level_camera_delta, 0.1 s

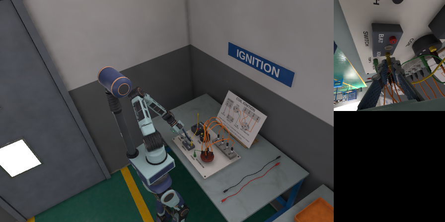R -11 1430 1281, 58 69 -43, 62 -3 78, 12. Base. Camera 1518, -9 65 76, 99 14 0

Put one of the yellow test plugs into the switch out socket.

R501507500500500500489 B500500500
